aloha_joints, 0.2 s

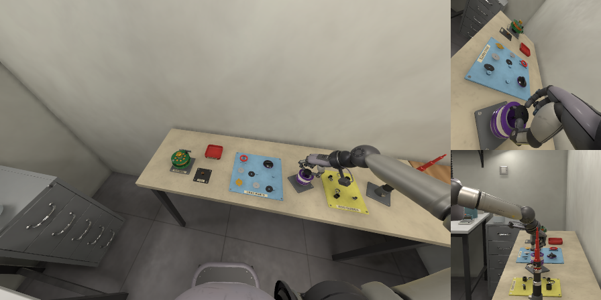R joints 135 77 26 93 -49 -45 -56, 478 -335 90, 0 1 -100, 68 73 1, 16, tips 14 19 91, 14 58 92, 5 38 53, -9 36 47. Torso joints 730. Base. Camera 129 -1 621, 66 1 -75, 2 -100 0
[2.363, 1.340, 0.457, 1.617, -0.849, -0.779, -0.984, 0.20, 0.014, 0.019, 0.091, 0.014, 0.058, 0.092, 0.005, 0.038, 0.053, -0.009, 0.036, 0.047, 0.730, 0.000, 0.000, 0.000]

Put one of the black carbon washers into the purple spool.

[2.339, 1.333, 0.463, 1.604, -0.830, -0.772, -1.011, 0.00, 0.014, 0.026, 0.089, 0.016, 0.049, 0.089, 0.005, 0.038, 0.053, -0.009, 0.036, 0.047, 0.730, 0.000, 0.000, 0.000]
